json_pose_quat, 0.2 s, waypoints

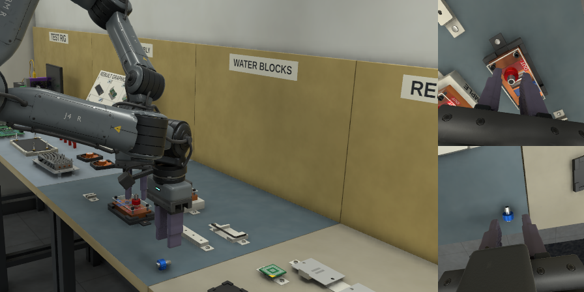R 214 -294 73, 0 0 -100, -1 -100 0, 34. L 290 -16 65, 0 0 -100, -77 64 0, 29. Base. Camera -278 -1084 505, 59 76 -25, 79 -61 3
{"right": {"position": [0.214, -0.294, 0.073], "rotation": [0.001, 1.000, -0.005, -0.001], "gripper": 0.034}, "left": {"position": [0.290, -0.016, 0.065], "rotation": [0.001, 0.423, -0.906, 0.002], "gripper": 0.029}, "base": [0.000, 0.000, 0.000]}

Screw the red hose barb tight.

{"right": {"position": [0.214, -0.295, 0.073]}, "left": {"position": [0.289, -0.017, 0.065], "rotation": [0.001, 0.519, -0.855, 0.002]}}
